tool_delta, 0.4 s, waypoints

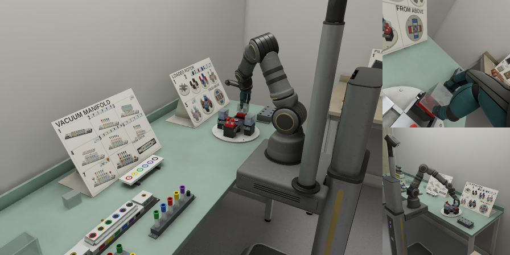R 256 603 1504, -11 99 -1, 53 7 85, 30, tips 13 18 105, 20 60 106, 6 61 105. Base. Camera 1523, -1 43 90, 100 1 0

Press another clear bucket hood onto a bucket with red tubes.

R502499506500500500485t501508498i500496499m500496499 B500500500
